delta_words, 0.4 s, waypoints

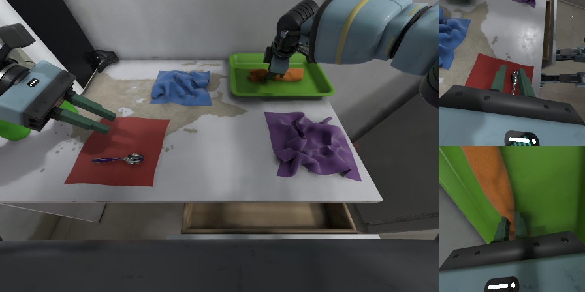R 187 345 539, 0 90 43, -12 43 -89, 13. L -239 248 219, 70 71 0, 1 0 -100, 26. Base. Head 0 57. Camera 495, 0 84 54, 100 0 0

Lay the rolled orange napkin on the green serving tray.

R right 2 down 2 near 2 tipnear 1 close 3 L away 1 B500500500 E499499
